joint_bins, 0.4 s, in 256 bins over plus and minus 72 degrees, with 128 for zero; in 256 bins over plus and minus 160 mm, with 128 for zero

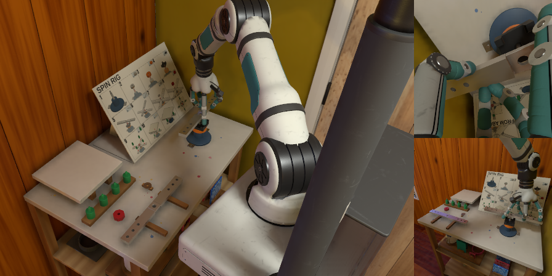R joints 36 57 74 -9 44 -49, 588 -417 122, 1 -14 -99, 94 33 -4, 22, tips 0 -29 145, 99 -32 141, 8 13 146, -5 11 147, -72 -22 150. Torso joints 781. Base. Camera -114 534 952, 44 -62 -65, -78 -62 7

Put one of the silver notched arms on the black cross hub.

128 129 127 128 128 128 11 128 128 128 128 128 128 128 128 128 128 128 128 128 128 128 128 128 128 128
